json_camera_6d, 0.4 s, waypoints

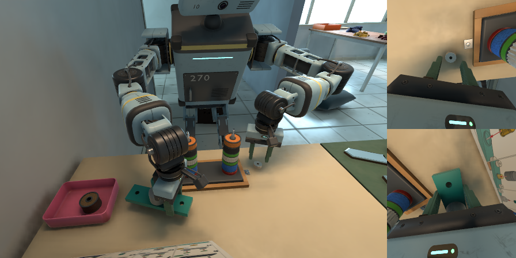R -54 205 524, 1 83 56, -28 54 -79, 53. L 236 101 669, 3 83 55, -95 -15 28, 44. Base. Camera 511, -2 -83 -56
{"right": {"position": [-0.054, 0.205, 0.524], "rotation": [0.959, 0.153, -0.240, -0.284, 0.543, -0.790], "gripper": 0.053}, "left": {"position": [0.236, 0.101, 0.669], "rotation": [-0.314, 0.533, -0.786, -0.949, -0.151, 0.277], "gripper": 0.044}, "base": [0.000, 0.000, 0.000]}

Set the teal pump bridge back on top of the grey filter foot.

{"right": {"position": [0.010, 0.057, 0.490], "rotation": [0.993, 0.061, -0.100, -0.117, 0.558, -0.821], "gripper": 0.043}, "left": {"position": [0.236, 0.100, 0.668], "rotation": [-0.314, 0.532, -0.787, -0.949, -0.151, 0.277], "gripper": 0.044}, "base": [0.000, 0.000, 0.000]}
